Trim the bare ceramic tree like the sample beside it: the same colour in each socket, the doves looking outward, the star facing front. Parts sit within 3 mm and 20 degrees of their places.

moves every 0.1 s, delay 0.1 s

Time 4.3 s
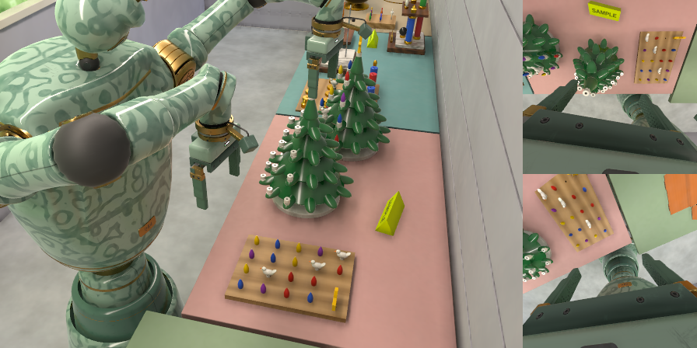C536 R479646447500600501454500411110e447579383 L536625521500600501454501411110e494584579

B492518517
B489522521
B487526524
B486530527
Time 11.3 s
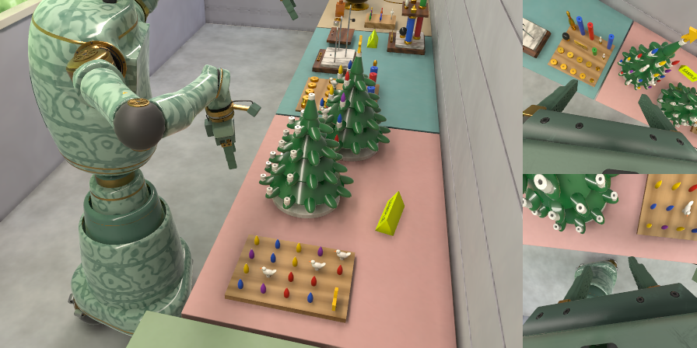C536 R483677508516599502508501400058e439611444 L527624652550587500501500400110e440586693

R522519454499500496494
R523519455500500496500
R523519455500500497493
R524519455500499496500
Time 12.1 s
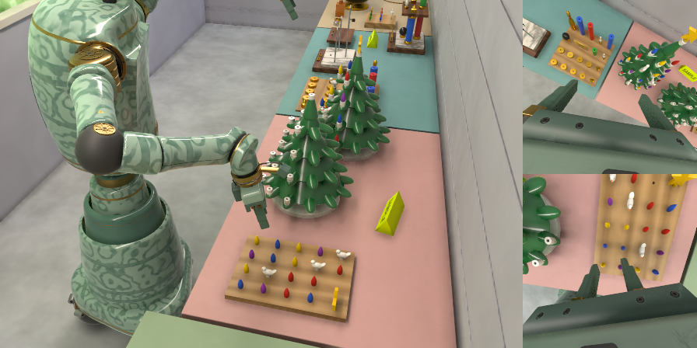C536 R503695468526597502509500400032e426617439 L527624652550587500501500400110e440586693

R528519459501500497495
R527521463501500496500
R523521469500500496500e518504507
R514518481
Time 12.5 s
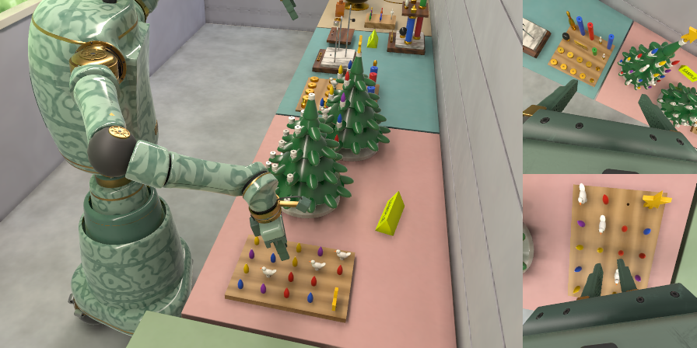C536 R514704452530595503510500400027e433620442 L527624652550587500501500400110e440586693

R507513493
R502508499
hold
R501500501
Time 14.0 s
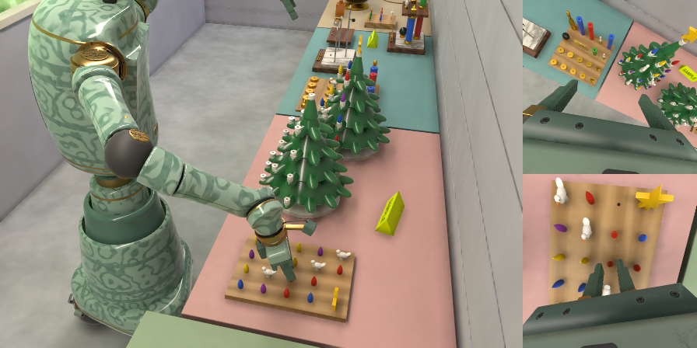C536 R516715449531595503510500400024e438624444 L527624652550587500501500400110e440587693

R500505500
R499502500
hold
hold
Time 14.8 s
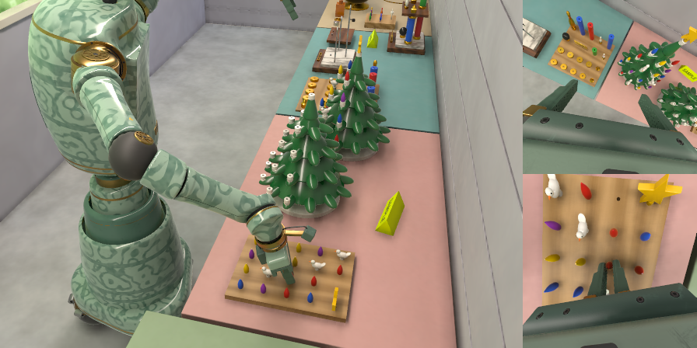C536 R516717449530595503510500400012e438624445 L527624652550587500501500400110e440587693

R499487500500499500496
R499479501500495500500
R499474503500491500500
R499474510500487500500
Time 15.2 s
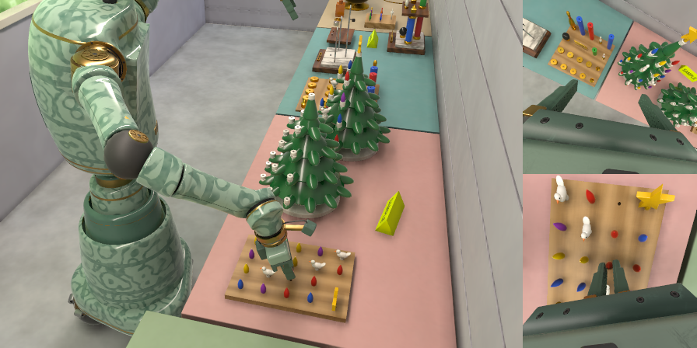C536 R515711449530595504515500401012e435621443 L527624652550587500501500400110e440586693

R497479518500484500500
R496485524500483500500
R495490529500482500500
R496491532500482500500
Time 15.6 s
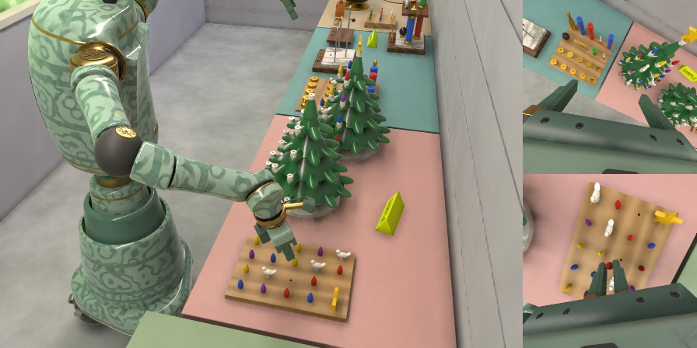C536 R514703458528595511538500407012e433620442 L527624652550587500501500400110e440587693

R496491532500483500500
R496491532500483500500
R497491532500483500500e507496503
R497491532500483500500e509495504
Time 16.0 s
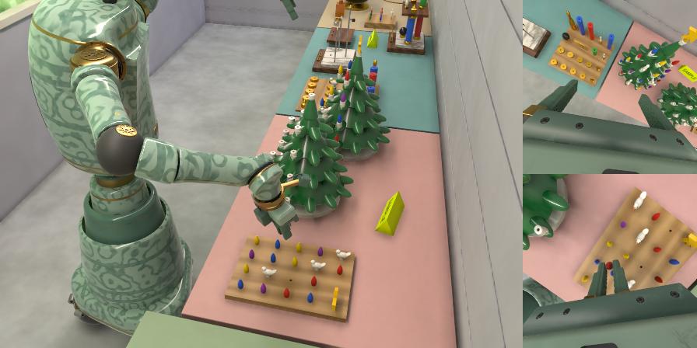C536 R513699472524595518561500421012e435619443 L527624652550587500501500400110e440586693

R497491532500482500500
R497491532501482500500
R498491532501483500500
R500493533500483500500
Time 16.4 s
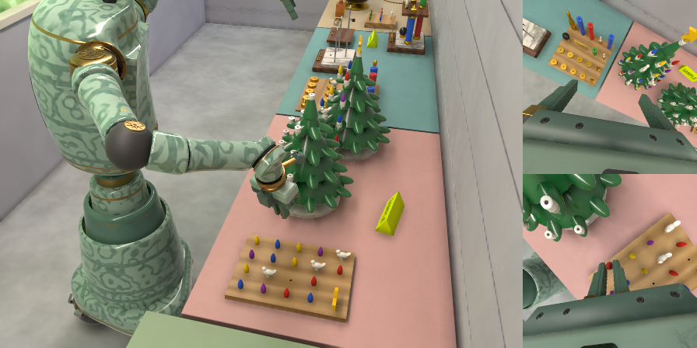C536 R512695486519595525580500440012e440618445 L527624652550587500501500400110e440586693

R501495532500483500500
R504499530500484500500
R507503526500485500500
R506504520500491500500
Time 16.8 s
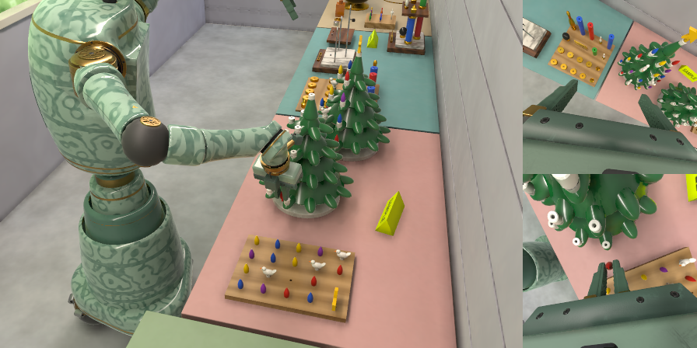C536 R514694500512595528592500462012e448619450 L527624652550587500501500400110e440586693

R504504512
R502502506
R501500503
hold
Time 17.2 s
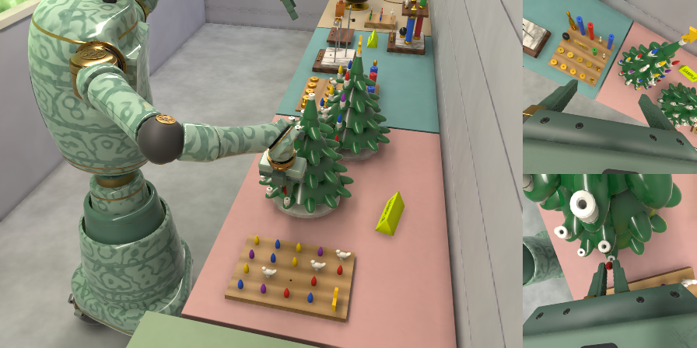C536 R515695505510595529594500467012e451620452 L527624652550587500501500400110e440586693

hold
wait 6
R499499499
hold
hold
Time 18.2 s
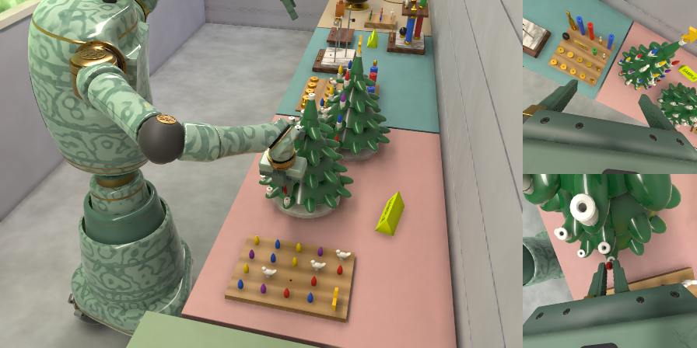C536 R515695505510595529594500467012e451620452 L527624652550587500501500400110e440586693

hold
R500501501
R501503501e503498502
R501505501
R501505501
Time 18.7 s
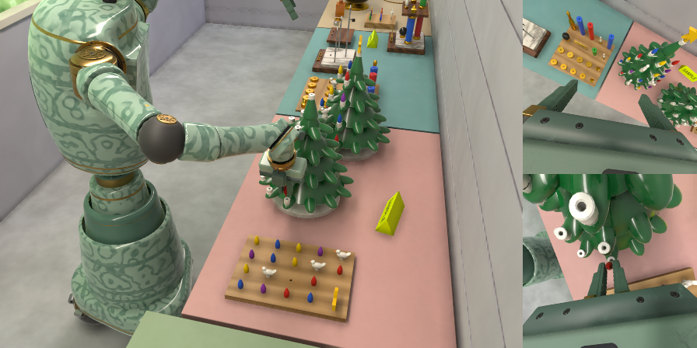C536 R516696505510595529594500467012e452620453 L527624652550587500501500400110e440586693

R500505501
R501504501
R500504501
R500505501
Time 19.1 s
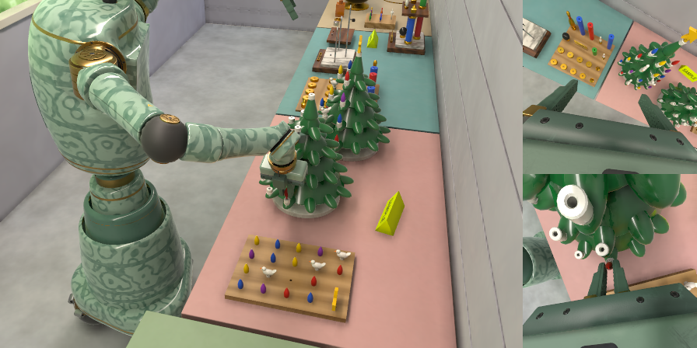C536 R516699506510595529594500467012e453621454 L527624652550587500501500400110e440586693

R499506500
R499506499
hold
hold
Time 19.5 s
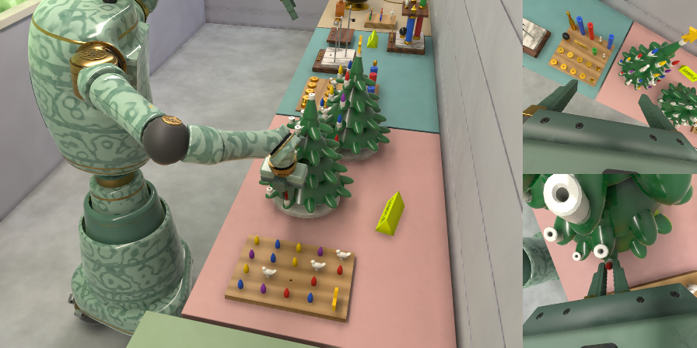C536 R516701506510595529594500467012e453622454 L527624653550587500501500400110e440586693

R499499499500500500511
hold
hold
R499497497
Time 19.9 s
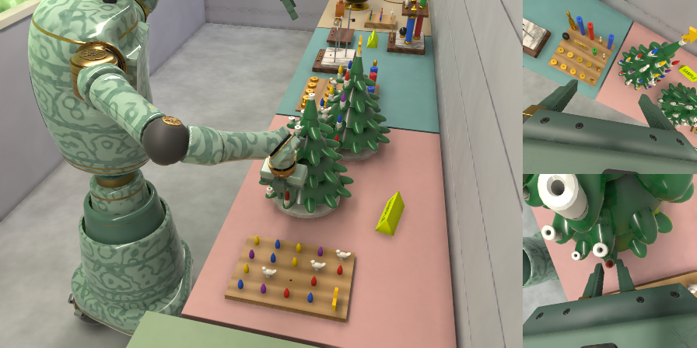C536 R516701505510595529594500467023e453622454 L527624652550587500501500400110e440586693

R497494493
R493490486500504500500
R490488479500511500500
R489492473500516500500
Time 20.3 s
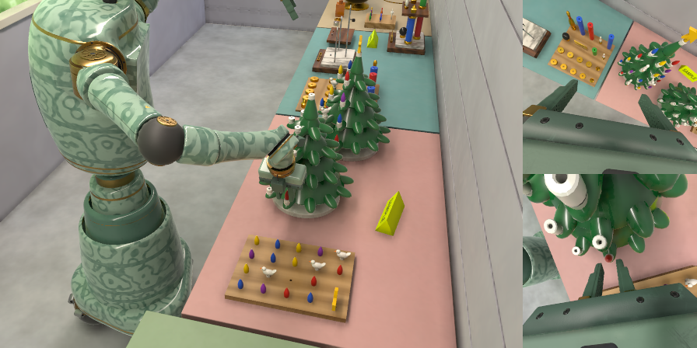C536 R514698501512595529593500462023e447620449 L527624652550587500501500400110e440586693

R490497470500517500500
R491501468500517500500
R491503468500518500500
R491504468500518500500
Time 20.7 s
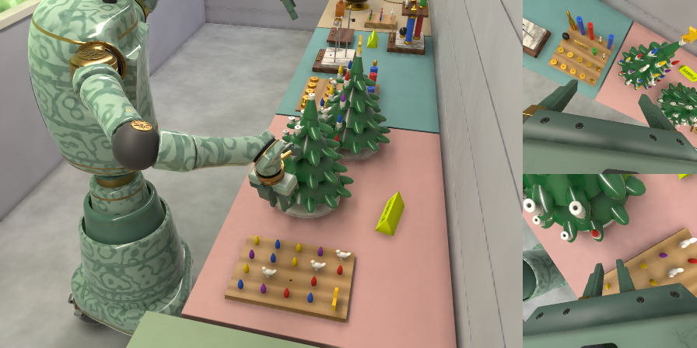C536 R510697487519595524579500439023e437619443 L527624652550587500501500400110e440586693

R492505467500518500500
R492505467500518500500
R492505468500518501503
R492504468500518500500
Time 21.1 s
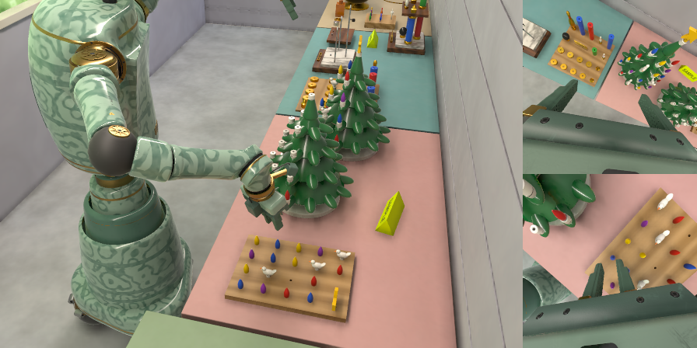C536 R506699473525595518560500420023e428619440 L527624652550587500501500400110e440586693

R492504468500518500500
R493504467500518500500
R493505467500518500500
R493505467500518500500
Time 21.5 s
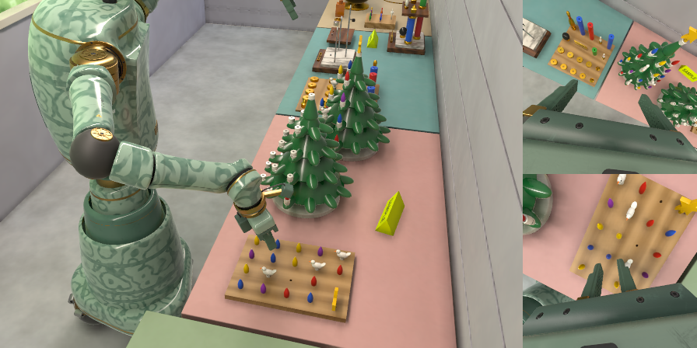C536 R503701458529595511535500406026e421619438 L527624652550587500501500400110e440586693

R493504468500518500500
R494506469500518500500
R495510472500517500500
R496512480500512500500
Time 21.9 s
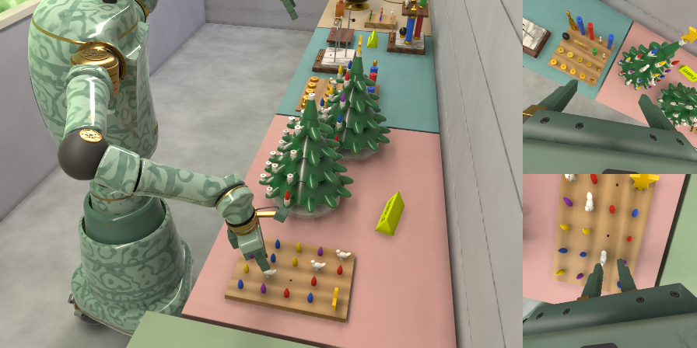C536 R500704445531595503508500400026e418619437 L527624652550587500501500400110e440586693

R498512489
R499509496
R499505499
hold
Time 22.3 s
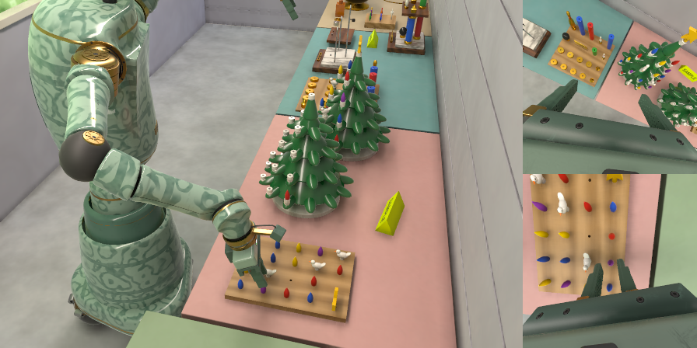C536 R499709440531595501501500400026e419620437 L527624652550587500501500400110e440586693

hold
hold
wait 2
R500503501
R500508501500500500497
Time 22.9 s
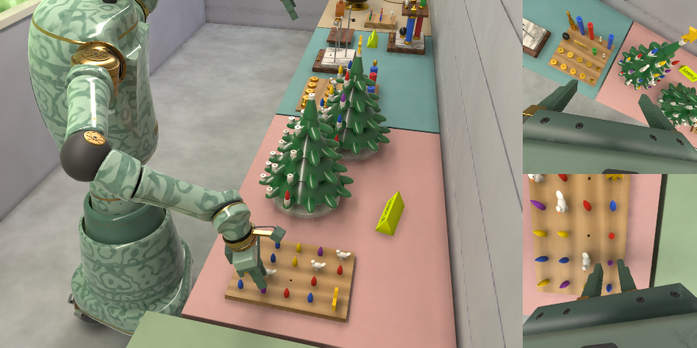C536 R499710440531595501501500400026e420620438 L527624652550587500501500400110e440586693

R499514501
R499516501
R500514500
R500509499500501500491
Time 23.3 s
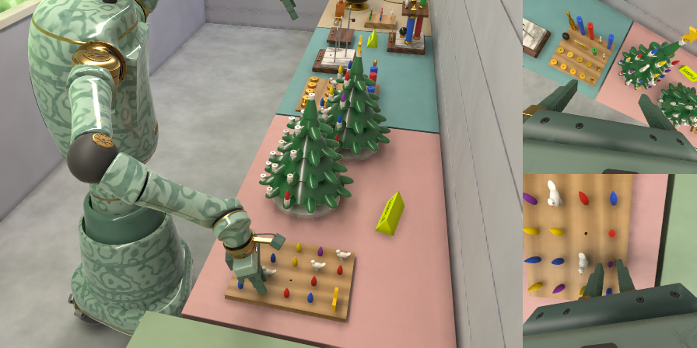C536 R499716440531595500501500400023e423621438 L527624652550587500501500400110e440586693

R499505500
Re503498500
R500500500
hold
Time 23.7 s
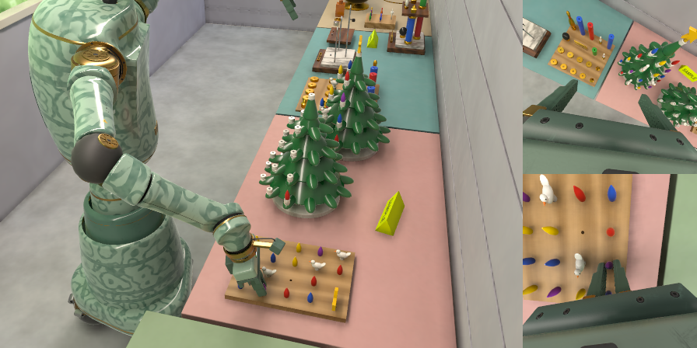C536 R499717440531595500501500400014e424621439 L527624652550587500501500400110e440587693

hold
R499499500500500500492
hold
hold
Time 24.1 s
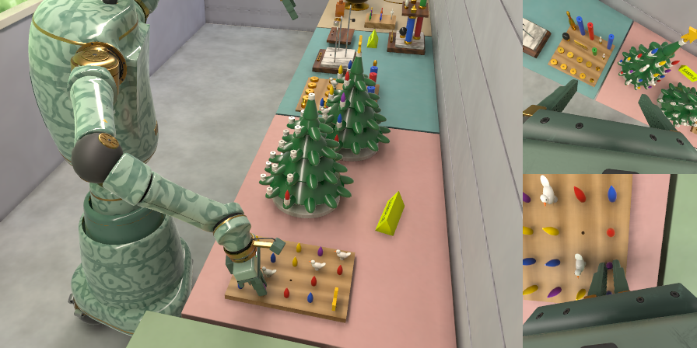C536 R499717440531595500501500400012e424621439 L527624652550587500501500400110e440587693

hold
R500496500
R500490500
R499481502500498500500
R498471505500495500500
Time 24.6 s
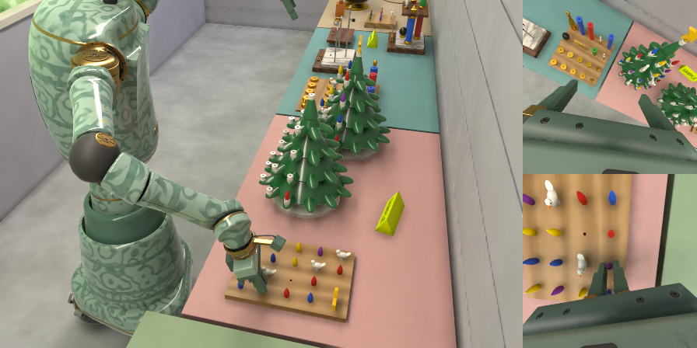C536 R499713441531595501502500400012e421620438 L527624652550587500501500400110e440587693

R497470515500493500500
R495478530500491500500
R494486542500490500500
R493490549500489500500
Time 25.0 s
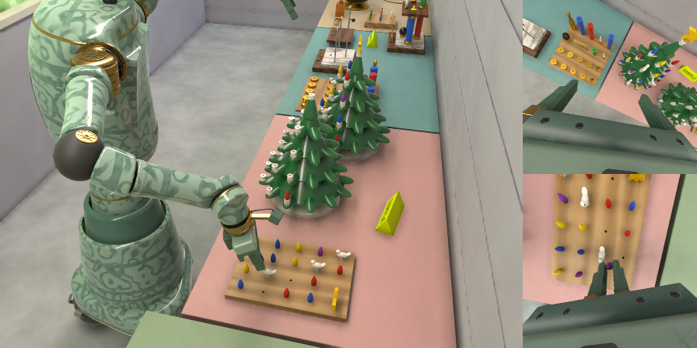C536 R497703453531595504514500401012e416618437 L527624652550587500501500400110e440587693

R493491552500489500500
R494491552500489500500
R496492552500489500500
R497492552500489501500
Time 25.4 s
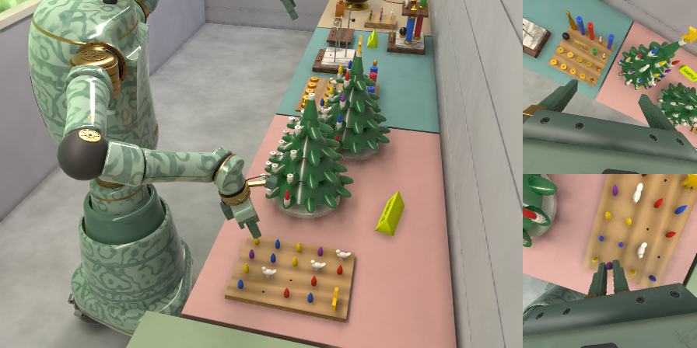C536 R495699475530595509531499405012e420619438 L527624652550587500501500400110e440587693

R499491552501489500500e527498508
R500491552501489500500
R502491551500489500500
R503492551500489500500
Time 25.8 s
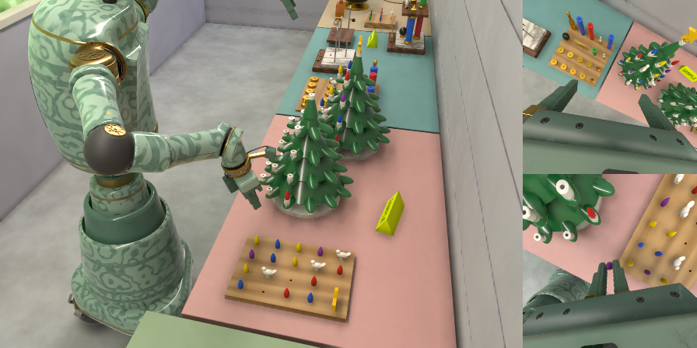C536 R496696498528595514546499411012e433618442 L527623652550587500501500400110e440587693

R508495546500490500500
R515501537500491500500
R517504525501493500500
R514504514
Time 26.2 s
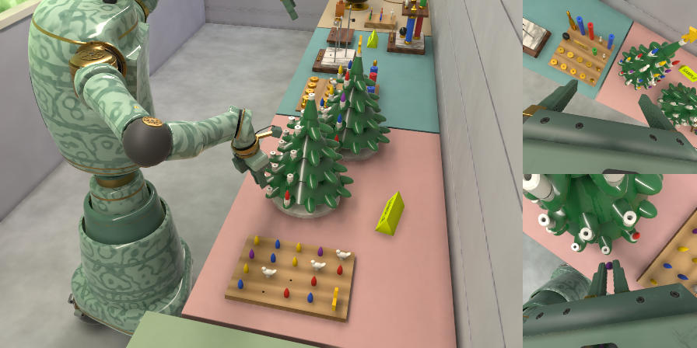C536 R501696515525595517558500418012e447619450 L527624653550587500501500400110e440587693

R509503506
R504501503
R501500501
hold
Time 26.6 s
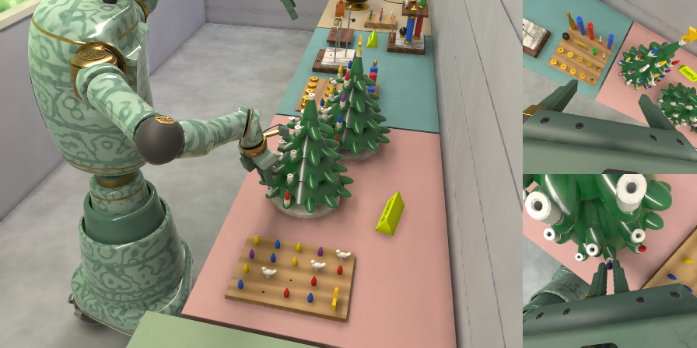C536 R504697517525595518558500419012e450620451 L527624652550587500501500400110e440587693

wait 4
R500500500
R500502502
R500504502
R501505502
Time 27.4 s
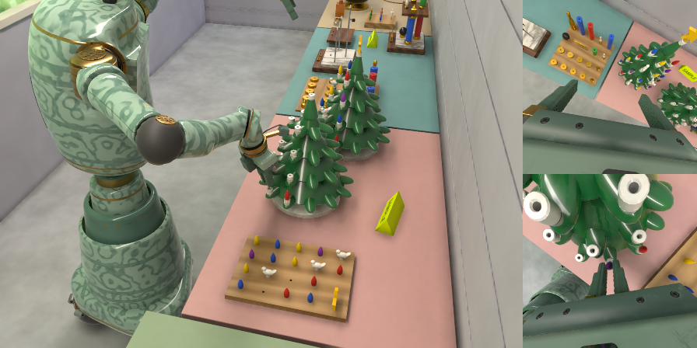C536 R504698517525595518558500419012e451620452 L527624652550587500501500400110e440587693

R501505501
R500505500
R499505499
R499505500
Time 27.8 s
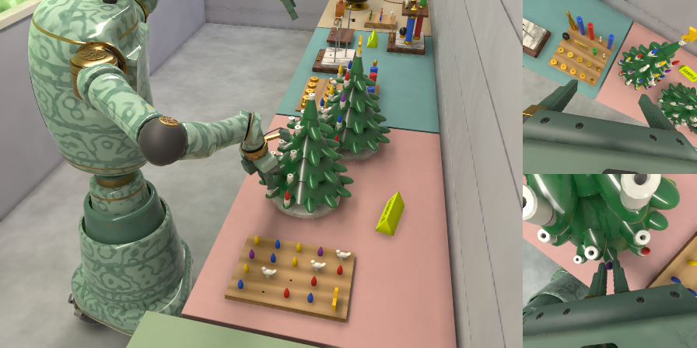C536 R505700518525595518558500419012e451621453 L527624652550587500501500400110e440587693

R499503500
R499501500
hold
hold
R499500500500500500511
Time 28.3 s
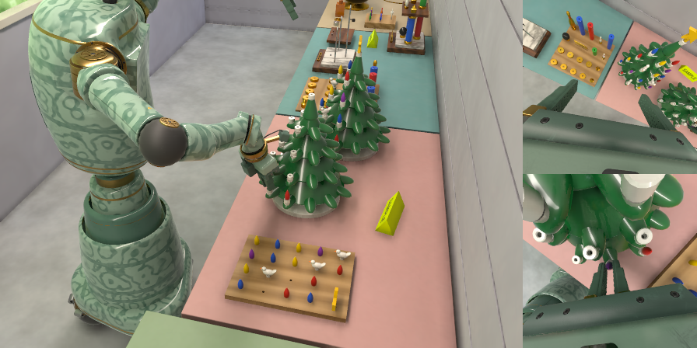C536 R504701518525595518558500419012e451622453 L527624652550587500501500400110e440587693

hold
hold
hold
R499498499
R496495497
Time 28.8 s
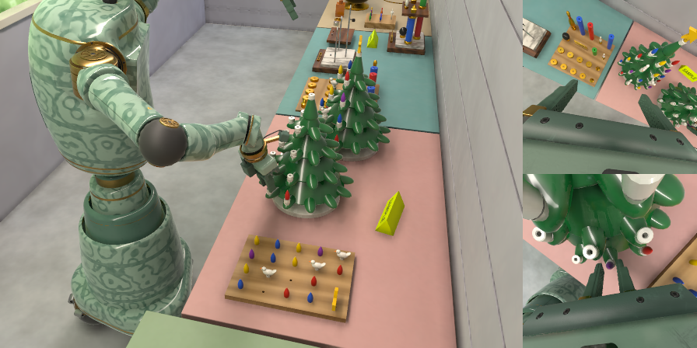C536 R504701518525595518558500419023e451622452 L527624652550587500501500400110e440587693

R491492493500501500500
R487489485500506500500
R488489475500510500500
R497496465500513500500
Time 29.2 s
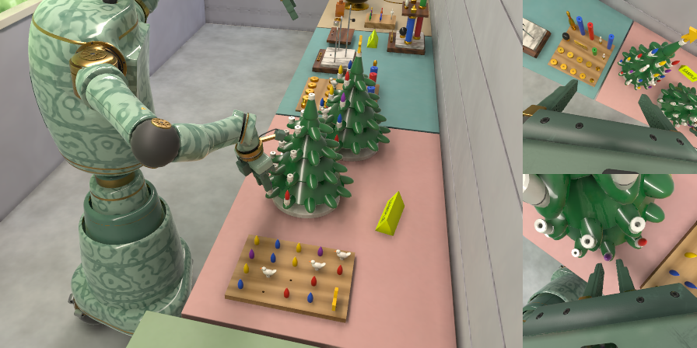C536 R500697513526595516553500415023e444620447 L527624653550587500501500400110e440587693

R507503457500515501503
R513506453500516501500
R516507452500517500500e488497494
R518507452500517500500
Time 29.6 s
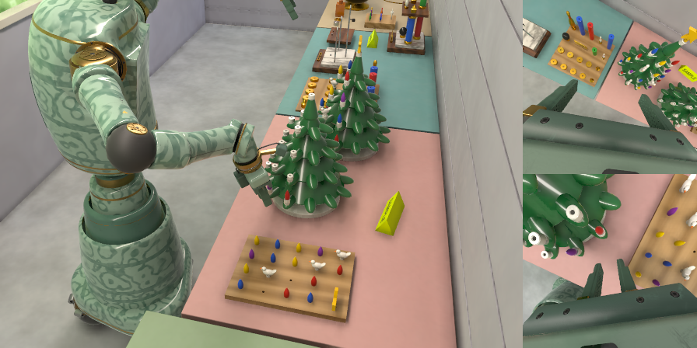C536 R504699494529595510532500405026e436619443 L527624652550587500501500400110e440587693

R520507453500517500500
R521508454500517500500
R522508455499516499500
R520510461499515500500
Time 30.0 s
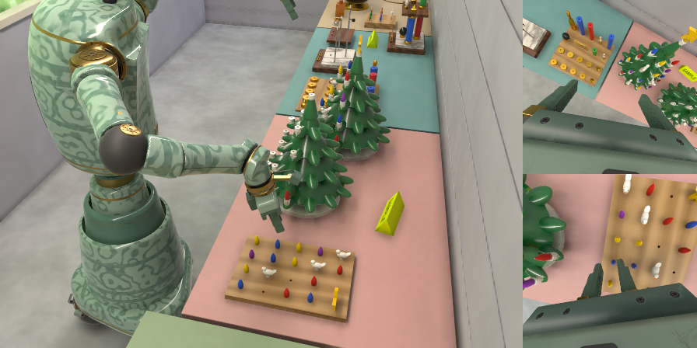C536 R512702473530595503507501400026e436620443 L527624652550587500501500400110e440587693

R517512469500512500500
R511513482500507499500
R504511493
R500506498
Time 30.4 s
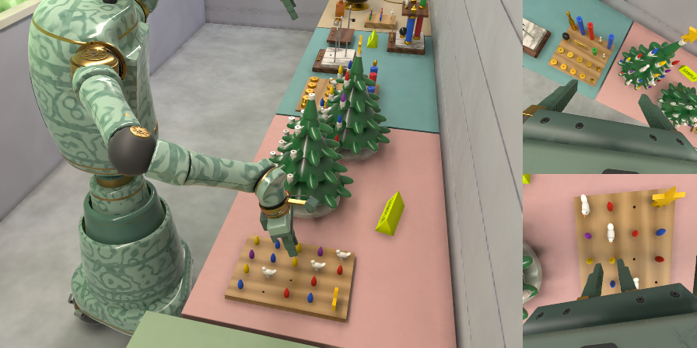C536 R518708461531595498492500400026e439622445 L527624652550587500501500400110e440587693

R499503500
hold
hold
R500499501
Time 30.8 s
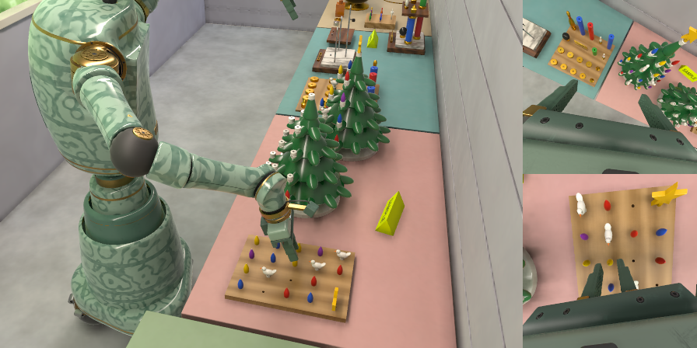C536 R518709461531595498492500400026e439623445 L527624652550587500501500400110e440587693

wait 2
R500500500
R500503500
R500508501500500500497
R500513501
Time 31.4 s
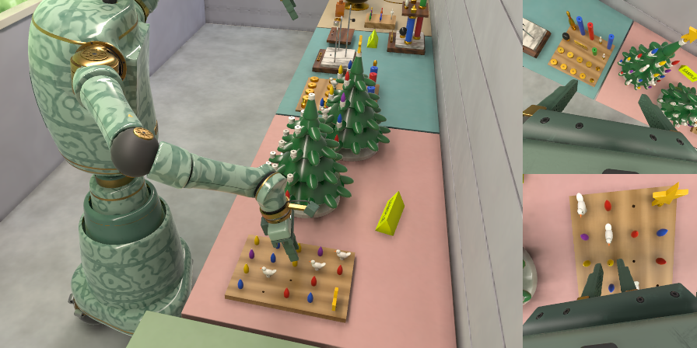C536 R519710461531595498492500400024e440623445 L527624652550587500501500400110e440587693

R500517500
R500514500
R500509500500500500491
R499505500
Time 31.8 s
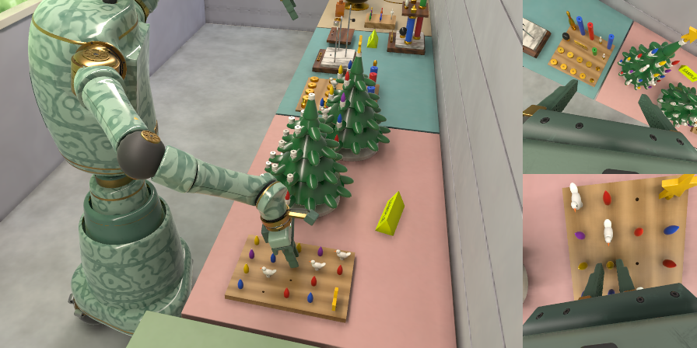C536 R519716461531595498492500400014e442626447 L527624652550587500501500400110e440587693

hold
hold
R500499500500500500492
hold
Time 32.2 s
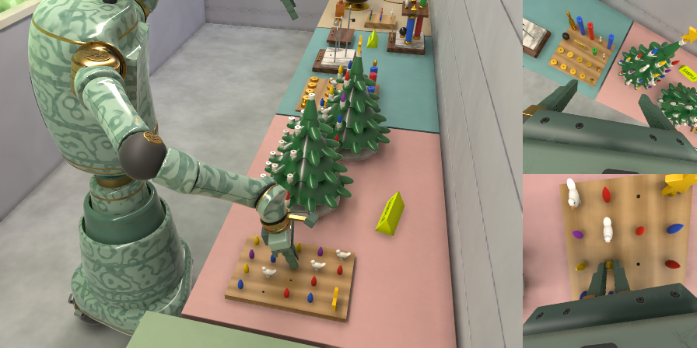C536 R519717461531595498492500400013e442626447 L527624652550587500501500400110e440587693

hold
R499494500e500494499
R499486500
R498476502
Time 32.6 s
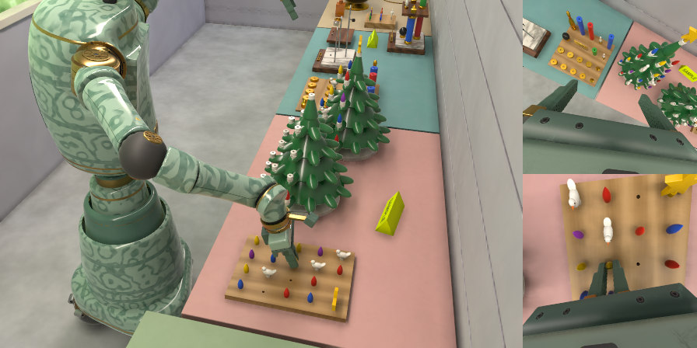C536 R519716461531595498492500400012e442624447 L527624652550587500501500400110e440587693

R495470507500499500500
R489474518
R483482528500499500500
R479488537
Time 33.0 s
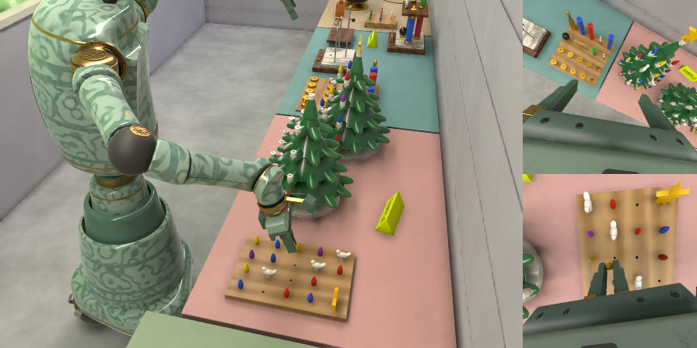C536 R515705467531595498493500400012e437620444 L527624652550587500501500400110e440587693

R476491542500498501500
R475493544
R477493545500498500500
R478493546e512499506
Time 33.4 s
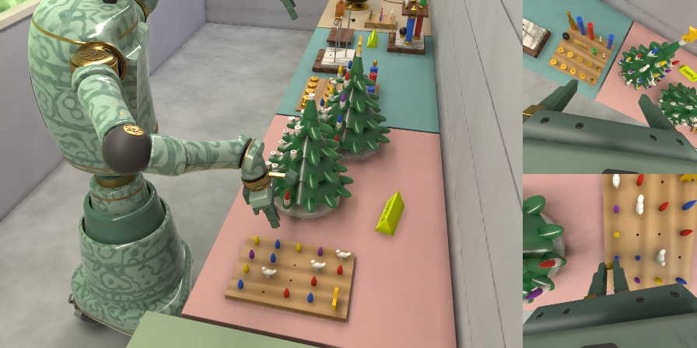C536 R506701485531595498495500400012e437620444 L527624652550587500501500400110e440587693

R479493547e518497509
R482492547501498500500
R483492547
R485492548500499501500
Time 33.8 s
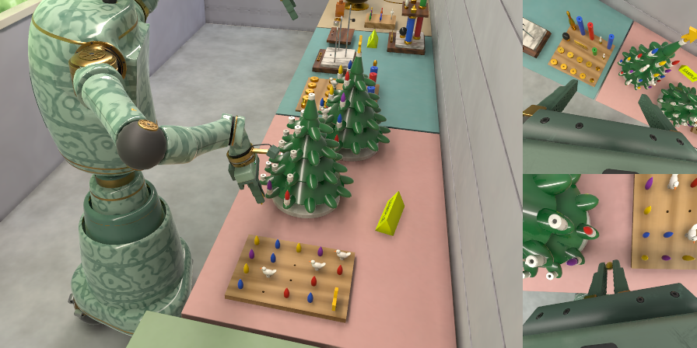C536 R497698506531595499498500400012e447620449 L527624653550587500501500400110e440586693

R487493548500499501500
R491493545500498500500
R496495540e530497529
R506500529501499500500
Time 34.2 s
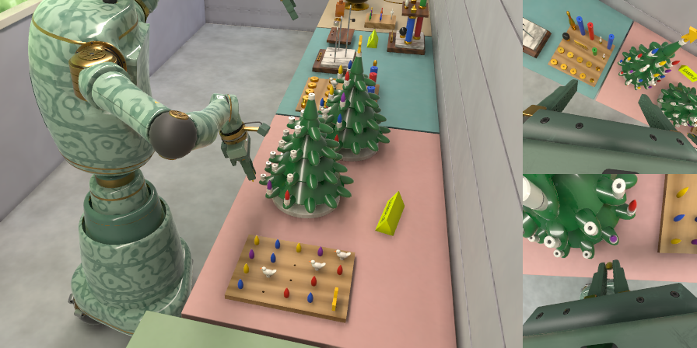C536 R493695527531595499500499400012e461620461 L527624653550587500501500400110e440587693

R515504517
R515505507
R512504501500499500500
R507502500
